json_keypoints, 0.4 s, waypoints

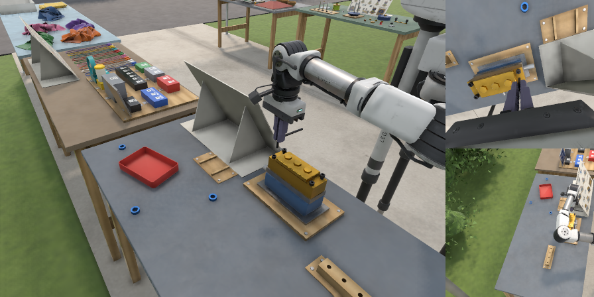R 548 -258 192, 0 0 -100, -6 -100 0, 5. Base. Camera 1080 206 639, -48 -66 -58, -81 59 0
{"arm": {"points": [548.2, -258.6, 311.8, 548.7, -245.7, 191.8, 547.2, -270.8, 191.8]}, "base": [0.0, 0.0, 0.000]}

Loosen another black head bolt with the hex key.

{"arm": {"points": [552.8, -258.6, 311.8, 552.7, -248.3, 191.9, 552.4, -268.3, 191.8]}}
